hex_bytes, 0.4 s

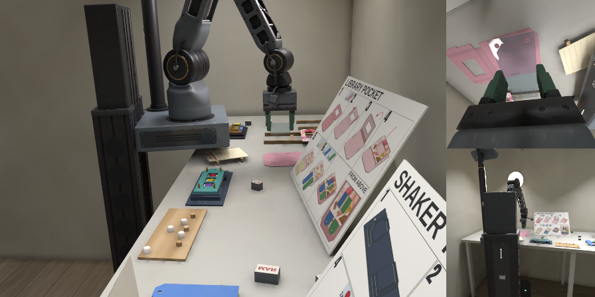R 155 289 1187, 1 100 1, -99 1 12, 55. Base. Camera 401, -1 28 96, 100 5 0

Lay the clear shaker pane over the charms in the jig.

C00A53866800800800862800800800
